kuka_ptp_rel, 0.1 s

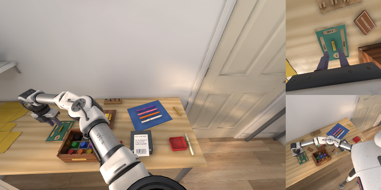R joints -51 94 -108 43 -74 81 73, 467 657 77, 1 0 -100, 32 -95 0, 30. Torso joints 654. Base. Camera 251 25 654, 72 22 -65, 30 -96 0

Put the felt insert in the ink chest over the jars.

PTP_REL {A1 -0.01, A2 -0.47, A3 -0.14, A4 -0.15, A5 -0.18, A6 -0.40, A7 -0.10}
